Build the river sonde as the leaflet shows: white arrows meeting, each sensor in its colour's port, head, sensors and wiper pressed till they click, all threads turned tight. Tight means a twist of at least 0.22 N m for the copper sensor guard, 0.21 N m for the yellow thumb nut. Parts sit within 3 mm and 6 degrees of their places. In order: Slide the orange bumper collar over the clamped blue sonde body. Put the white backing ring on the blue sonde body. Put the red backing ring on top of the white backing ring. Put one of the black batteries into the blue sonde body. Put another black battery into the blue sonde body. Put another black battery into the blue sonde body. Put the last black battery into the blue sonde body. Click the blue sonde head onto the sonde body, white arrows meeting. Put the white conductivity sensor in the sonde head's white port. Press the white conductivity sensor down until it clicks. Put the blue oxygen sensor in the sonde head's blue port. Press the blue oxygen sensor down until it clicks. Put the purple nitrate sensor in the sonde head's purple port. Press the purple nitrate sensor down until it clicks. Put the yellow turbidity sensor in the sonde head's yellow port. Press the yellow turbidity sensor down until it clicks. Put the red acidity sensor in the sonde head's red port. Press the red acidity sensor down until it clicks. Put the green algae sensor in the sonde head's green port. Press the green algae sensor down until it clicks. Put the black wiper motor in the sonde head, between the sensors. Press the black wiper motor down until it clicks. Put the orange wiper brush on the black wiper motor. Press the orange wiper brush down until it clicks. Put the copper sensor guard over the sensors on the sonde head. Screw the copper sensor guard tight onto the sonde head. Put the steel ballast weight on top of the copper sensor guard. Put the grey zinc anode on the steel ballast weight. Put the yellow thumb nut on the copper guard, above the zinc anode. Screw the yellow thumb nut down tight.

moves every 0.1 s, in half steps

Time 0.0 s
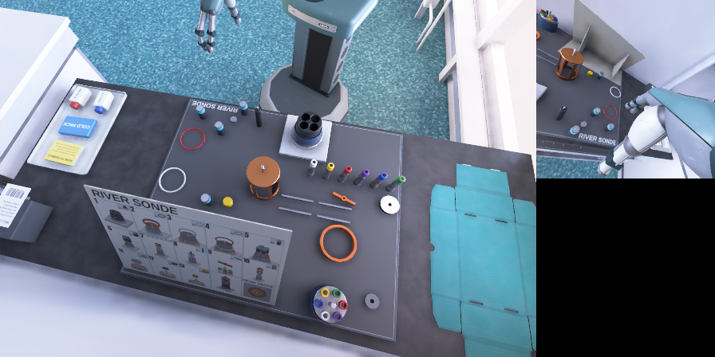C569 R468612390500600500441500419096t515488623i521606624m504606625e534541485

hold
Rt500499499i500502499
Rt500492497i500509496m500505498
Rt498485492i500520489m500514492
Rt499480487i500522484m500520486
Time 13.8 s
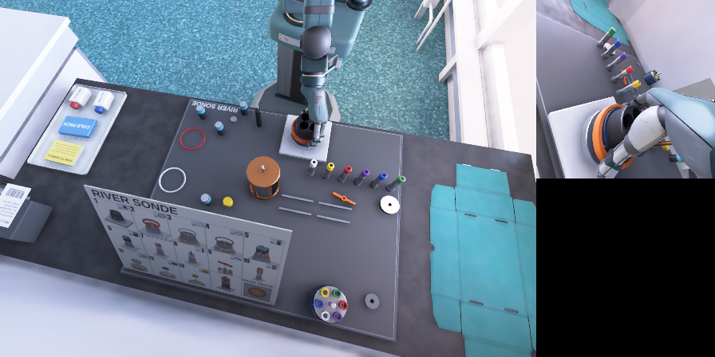C569 R527662349482598493522497403095t516486622i521595625m504595625e526544438

hold
Rt499510503i500493501m500496500
R499500498t501500500i501500500m500499500
R499498498t500498499i500502500m500502500
R500494500t500497498i500504500m500505500
R500484500t499492494i500513497m500516497
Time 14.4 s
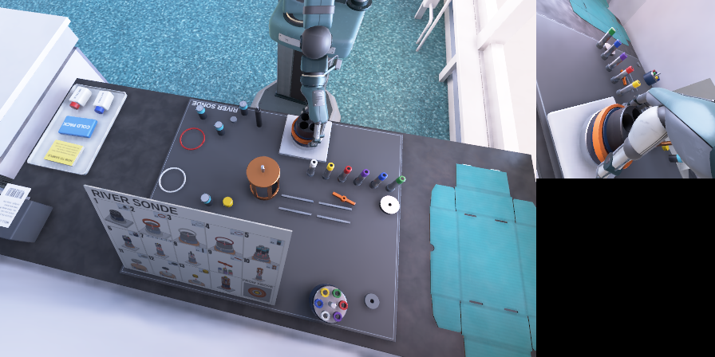C569 R527661349482598493522497403096t516484621i521598625m504597625e526544438

R500474500t499491494i500516494m500517495
R500464500t500497498i500512495m500512496
R498462501t502502501
R498476501t499505503m500501500
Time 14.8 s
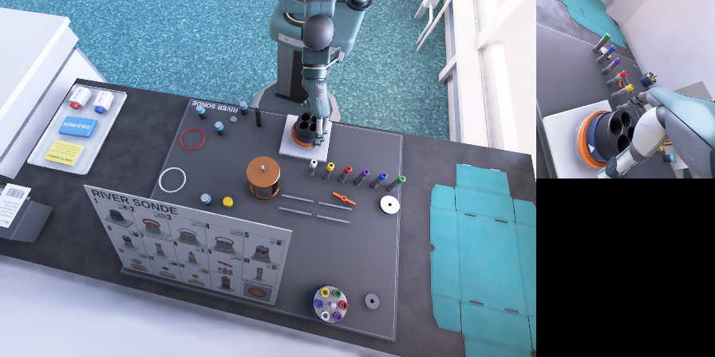C569 R526654349482598493522497403096t516477617i521613620m504613621e527542444

R500492500t499503501
Rt500501500
Rt502500500
Rt500500501
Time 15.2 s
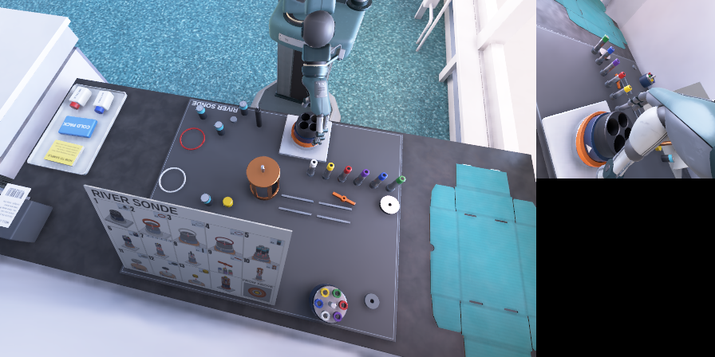C569 R527653349482598493522497403096t516481619i521613620m504614621e527542445

Rt499501501i499499501m500493501
Rt499503502i497497502m500467498
Rt500505503i496494503m501443480
Rt500506503i495493503m502441459
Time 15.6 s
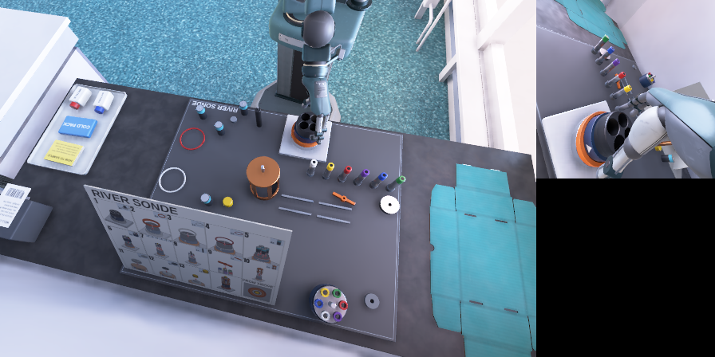C569 R527653349482598493522497403096t515483621i519611622m504581619e527542445

Rt500505502m502463460
hold
hold
Rm500499494
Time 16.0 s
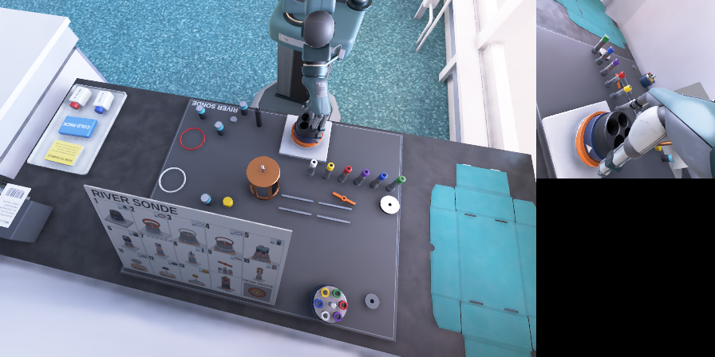C569 R527653349482598493522497403072t515488623i515606624m506544579e527542445

hold
hold
R495482498500502500500t500515501i500484501
R485468496500506500500t500517499i500483498
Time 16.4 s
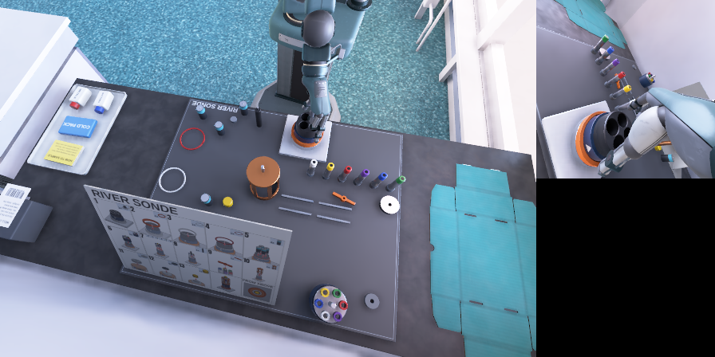C569 R526652348482598493522497402068t515490623i515602625m506544575e526542446

R464470491501512497500t500516497i500485496
R443480484501518497500t500511491i501486483
R422488478501524497500t501512484i501488485
R406494477502528495500t501511486i501490488
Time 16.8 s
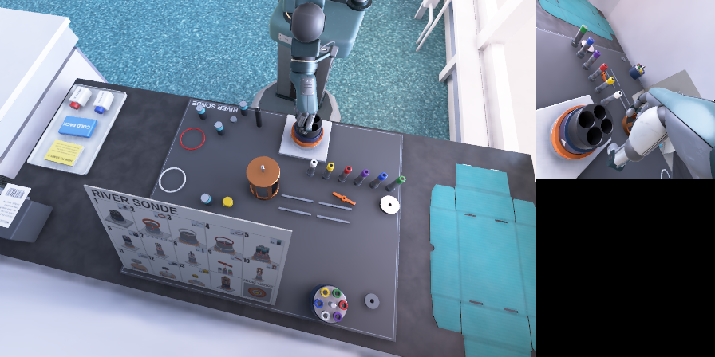C569 R515647345484599496509497400035t516511616i516578611m506544575e525542446

R398498475502528495500t501511491i501491497
R394498475500528496500t500510497i501488500
R395502476500528496500t501512499
R395506476500528496500i501495500
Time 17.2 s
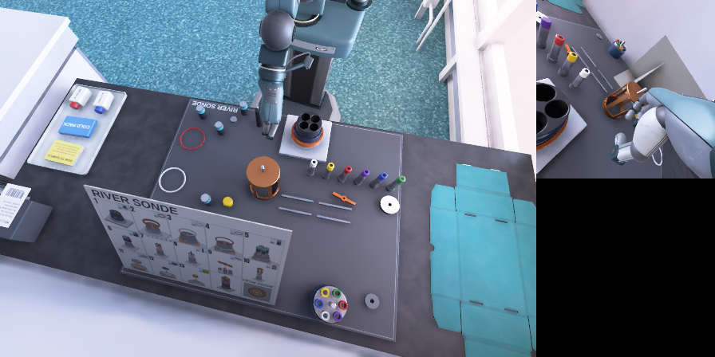C569 R494647340488599500487499401016t517524607i517566608m506544575e520544439

R395516476498526496500i501497500
R395522476498524496500t499496500i500497499
R397526477498524496500t499496499i500495498m500500498
R398530479498522496500t500501500i500500499m500500499
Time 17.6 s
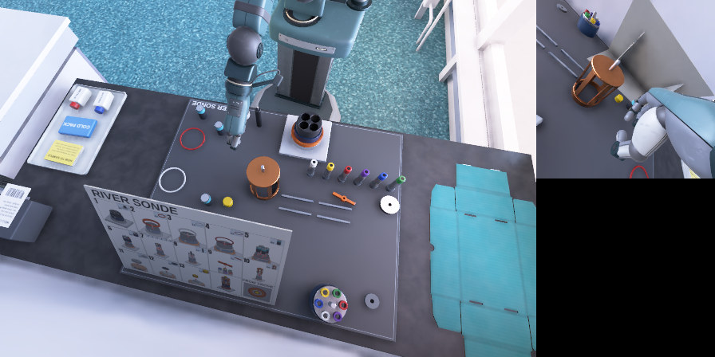C569 R472651334492600502469499405012t517526606i518563607m506544574e512549429

R398534479498522496500t501503500i500501500
R400534478498520496500t501504500m500500501
R403536479498520496500t500501499i500498500
R403538479496520497500t500503498i501495498m500500498
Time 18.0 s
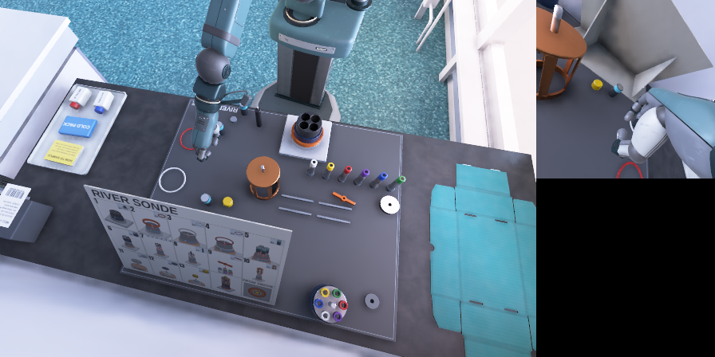C569 R452658329496600502454500411009t518530606i518563607m506544574e501557419

R403540479496518497500t500501500i500501500m500500501
R405540480496518497500m500500501
R418538483496516497500i499503501
R432536485497512499500
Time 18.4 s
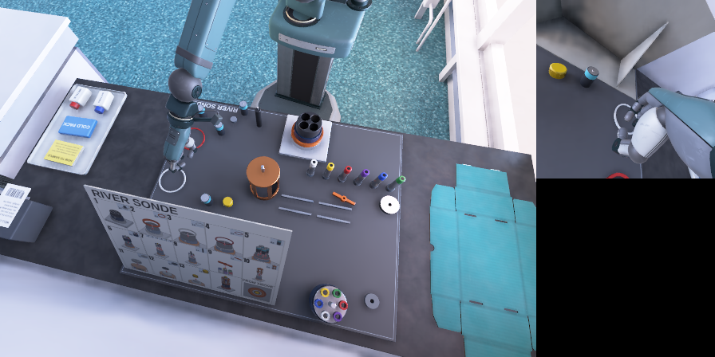C569 R432666325500600501443501418008t518531606i518564607m506543574e490568412

R453534490497508499500
R472530494
R486516498
R494506501
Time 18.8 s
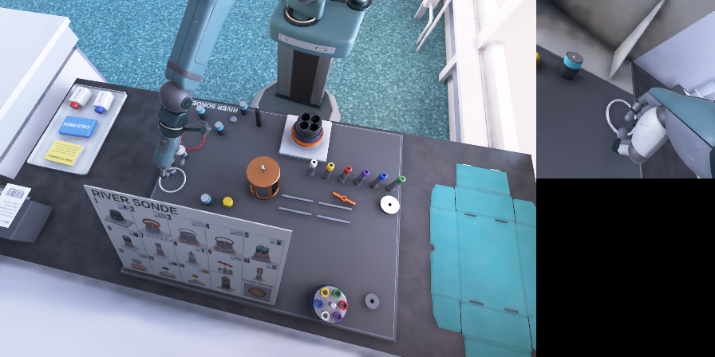C569 R425672323500600500439500420008t518531606i518564607m506544574e486574408

R498500501500500500500
hold
hold
R503516501
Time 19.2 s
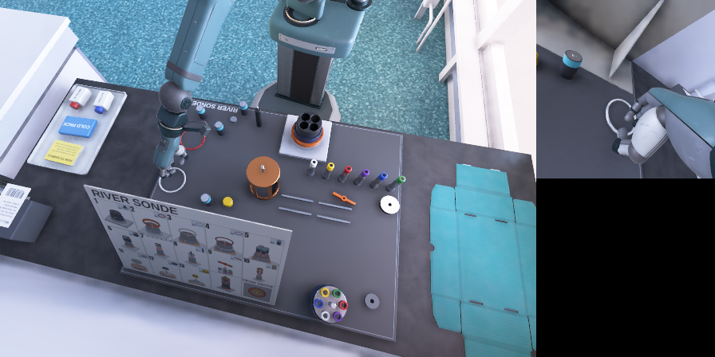C569 R425673323500600500439500420008t518531606i518564607m506543574e485574408

R504532500
R504534500
R503526501
R500512500
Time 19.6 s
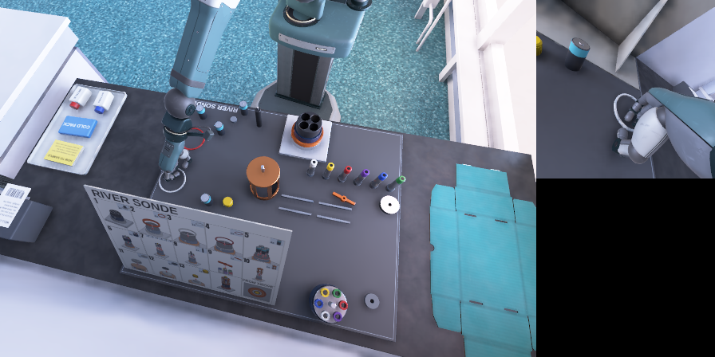C569 R426679323500600500440500420008t518531606i518563607m506543574e484577407

hold
Ri500500501
hold
Rt500505500i500496501
Ri500495500
hold
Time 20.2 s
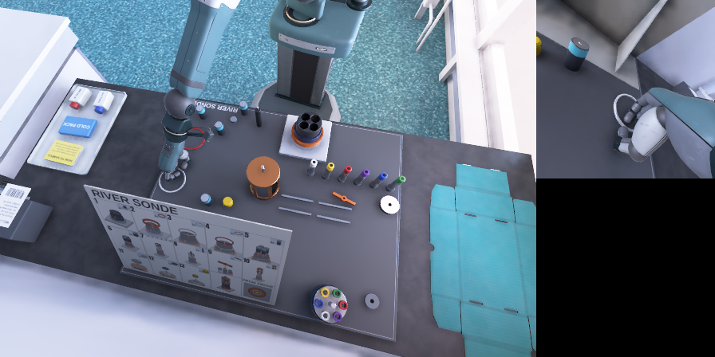C569 R426679323500600500440500420003t518534606i518560608m506543574e484577407

Ri501495500
Rt500501500i501495500
Rt500501500
Rt500496500i500495500
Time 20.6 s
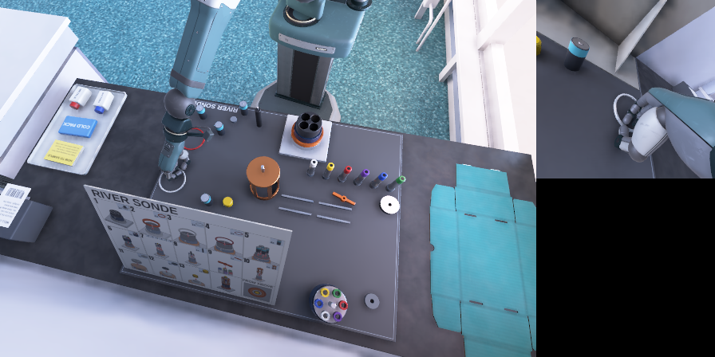C569 R426679323500600500439500420000t518536606i519556608m506543574e484577407

Rt500496500i500495500
Rt500499500i500499500
Rt500504499i500499498m500500498
Rt500505499i500498498m500500497
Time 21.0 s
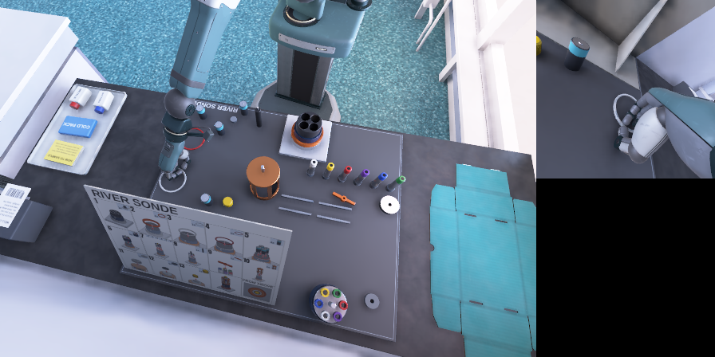C569 R426679323500600500439500420000t518535606i519553607m506544573e484577407

Rt500504499m500500497
Rm500500497
Rt500502499m500500497
Rt500503499i500498500m500500497
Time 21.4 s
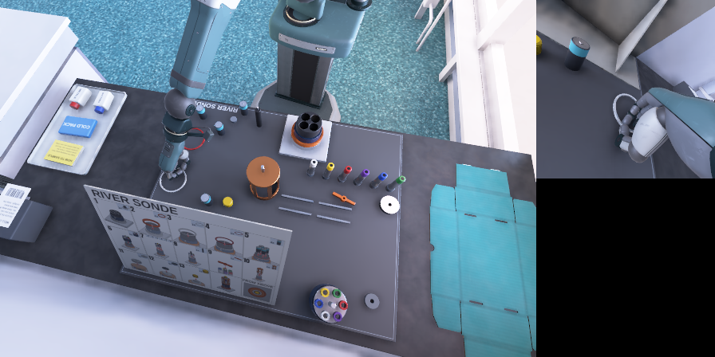C569 R426679323500600500440500420000t518537606i519553607m506544570e484577407

Rm500500497
Rm500500497
Ri501497499m500500497
Rt501503499m500500497
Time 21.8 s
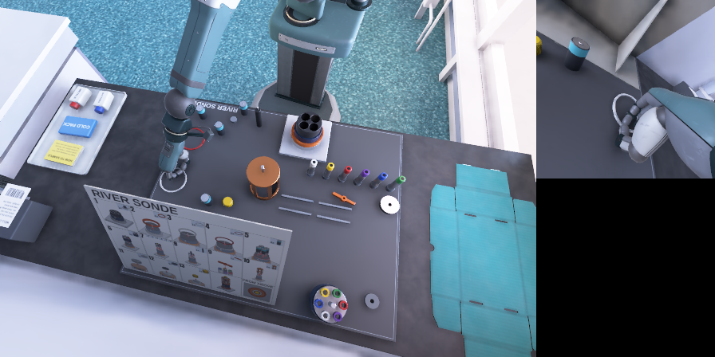C569 R426679323500600500439500420000t517537606i519552607m506544566e484577407

R500498500m500501498
R500494500
R500488500
R500480500
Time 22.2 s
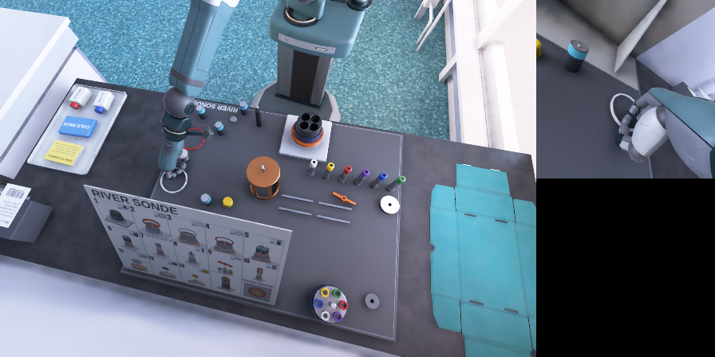C569 R426677323500600500440500420000t518538606i520552608m506545564e485576407

R505470502
R513462505500498500500
R533460513500496500500
R555462520500494500500
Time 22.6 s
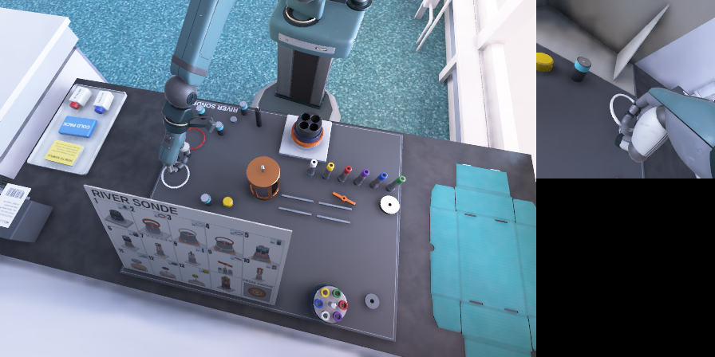C569 R431669325500600500441500419000t518538606i520552608m506545564e488571410

R573462526500492500500
R584464530500492500500
R589464532502490499500
R592466532502488499500
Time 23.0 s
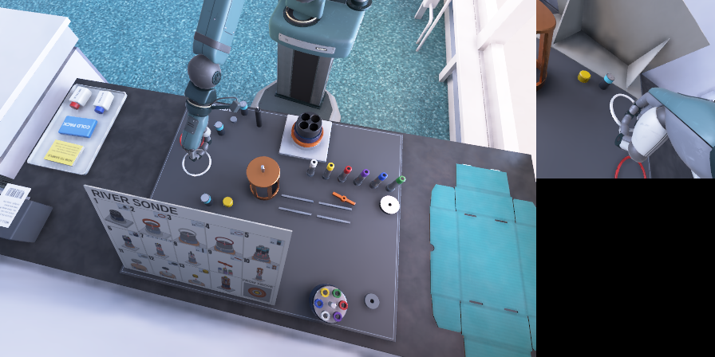C569 R449661332499600500447499415000t518538606i520552608m506545564e498559418

R594468532502488499500
R597470532501488497500
R597472532501488497500
R597474532502486499500
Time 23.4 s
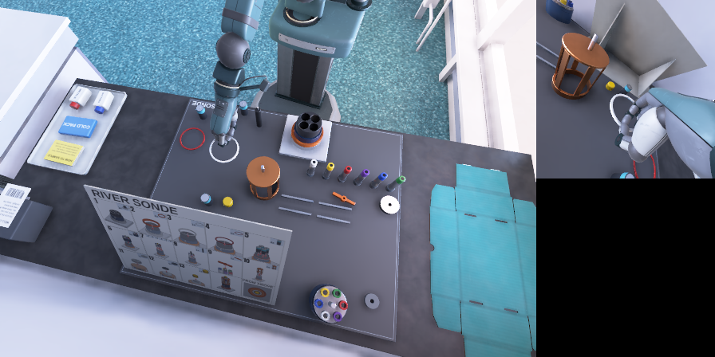C569 R469655340500600500455499411000t518538606i520552608m506545564e509550428

R598476532502484499500
R598478532502484499500
R598480532502482499500
R599484533502482499500
